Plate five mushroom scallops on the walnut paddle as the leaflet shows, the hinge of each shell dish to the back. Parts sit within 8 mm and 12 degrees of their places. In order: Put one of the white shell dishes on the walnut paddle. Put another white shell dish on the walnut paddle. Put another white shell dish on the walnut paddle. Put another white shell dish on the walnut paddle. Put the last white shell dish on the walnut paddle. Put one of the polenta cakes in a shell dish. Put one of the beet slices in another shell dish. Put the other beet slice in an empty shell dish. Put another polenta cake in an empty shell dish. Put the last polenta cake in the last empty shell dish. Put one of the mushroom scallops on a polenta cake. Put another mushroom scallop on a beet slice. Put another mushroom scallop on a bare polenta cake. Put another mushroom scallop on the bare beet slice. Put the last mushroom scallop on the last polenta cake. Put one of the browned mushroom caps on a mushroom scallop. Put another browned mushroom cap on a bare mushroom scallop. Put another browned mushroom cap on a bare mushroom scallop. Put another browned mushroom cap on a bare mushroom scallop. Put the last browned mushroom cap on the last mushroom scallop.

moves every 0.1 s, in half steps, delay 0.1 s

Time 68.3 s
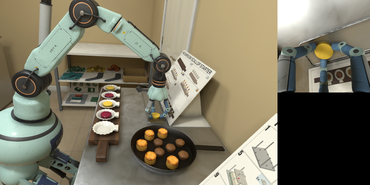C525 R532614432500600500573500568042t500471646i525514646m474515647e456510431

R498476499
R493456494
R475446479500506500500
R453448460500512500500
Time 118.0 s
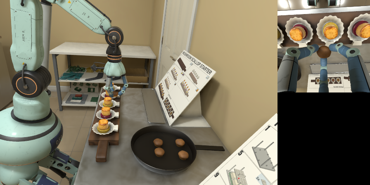C525 R481591438501600500549499587030t500478646i520511647m480512646e406488431

hold
R502500501
hold
R498500501
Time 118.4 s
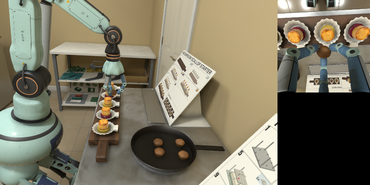C525 R480591439501600500549499587030t500478646i520511647m480512646e404488430

R486504506
R472508511
R470518510
R475526510
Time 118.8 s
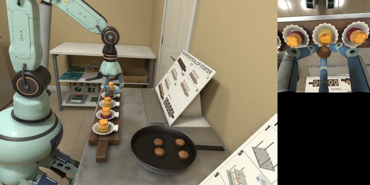C525 R476593441501600500549499587030t500478646i520511647m480512646e402487430

R486526506
R493520502t500504499i495497498m504497499
R500510500t500501499i498499499m501499499
Rt500499500i501501500m499501500
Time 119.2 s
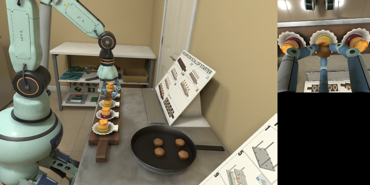C525 R474598442501600501549499587030t500478647i520511647m479512646e402487430

Rt500497500i503502500m497502500
Rt500495500i504502500m496503500
hold
Rt500497500i503502500m499501500
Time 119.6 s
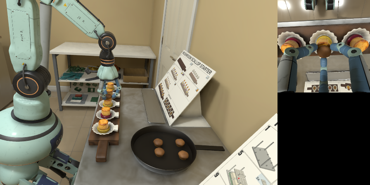C525 R474598442500600501549499587038t500474647i523513647m476514646e402487430

Rt500498500i502501500
hold
Rm499500500
Rm499500500
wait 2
R500480500
R504460495500498500500
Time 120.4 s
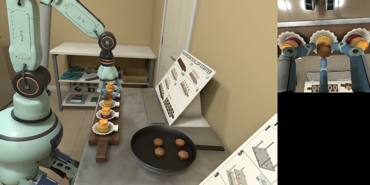C525 R474597442500600501549499587042t500471647i525515647m475514646e402487430

R520462481500496500500
R542476462500494500500
R563492443498490501500
R573504431498488499500
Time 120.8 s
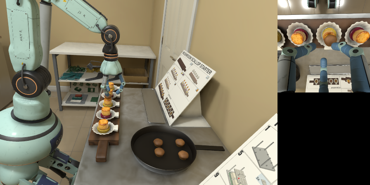C525 R480590436501600501545499589042t500471647i525515647m475514646e402487430

R576512428500484500500
R579516424500480500500
R579520424498478499500
R579520424499476498500
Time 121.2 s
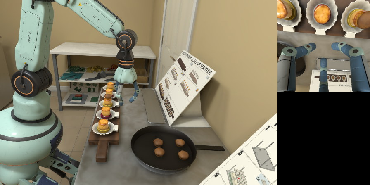C525 R497593419499600501533499594042t500471647i525515647m475514646e418490431

R578518428499476498500
R578518426499474498500
R581520425499474498500
R578520426498474499500
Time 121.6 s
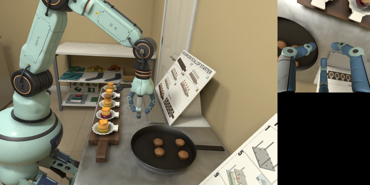C525 R514596403500600501514499599042t500471647i525515647m475514646e436497425

R578518426498476499500
R578518426499476498500
R578518426499478498500
R578520426499480498500
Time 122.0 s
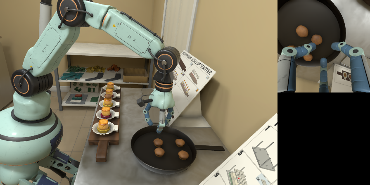C525 R531600386500600501496499600042t500471647i525515647m475514646e452509416

R578520428499484498500
R572518433500486500500
R556514447500490500500
R539510463499494498500
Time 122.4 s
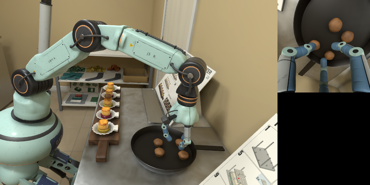C525 R547604371499600501484499599042t500471647i525515647m475514646e467527406

R521504483
R507500496
hold
hold
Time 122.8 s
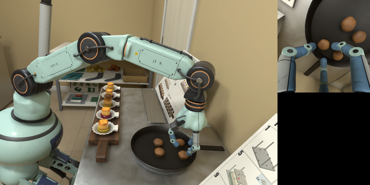C525 R551605368500600500482500598042t500471647i525515647m475514646e471535402

R498522499
R498544499
R500544500
R500534500
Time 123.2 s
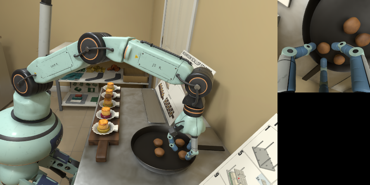C525 R550611368500600500482500598042t500471647i525515647m475514646e471536402

R500518500
hold
hold
Rt500505500i495497500m504498500
hold
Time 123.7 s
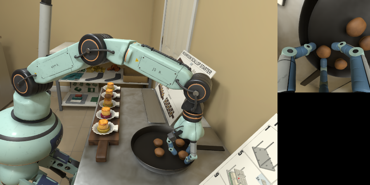C525 R551614368500600500482500598042t500471647i525515647m475514646e472537402

Rt500505500i495497500
Rt500505500i495497499m504498500
Rt500505500i499499499m504498500
Rt500502499i497498498m502499499
Rt500504498i492496497m506496497
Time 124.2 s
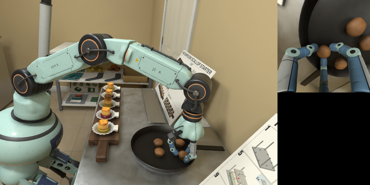C525 R551614368501600500482500598032t500477647i521512647m478513647e472537402

hold
Rt500503498i494497498m504497498
Ri496497499
hold
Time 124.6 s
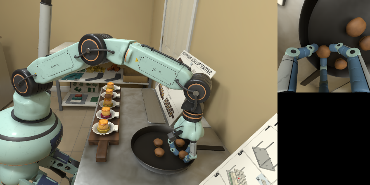C525 R551614368501600500482500598031t500477647i519511646m479512646e472537402

Rt500504499
hold
R500496500
R500476500
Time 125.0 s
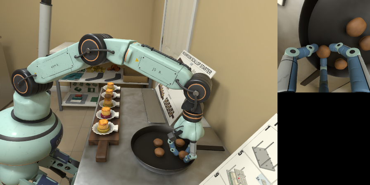C525 R551614368500600500482500598031t500477646i520511647m479512646e472537402

R496454501
R477440508500504500500
R454434516500510500500
R429448526500516500500
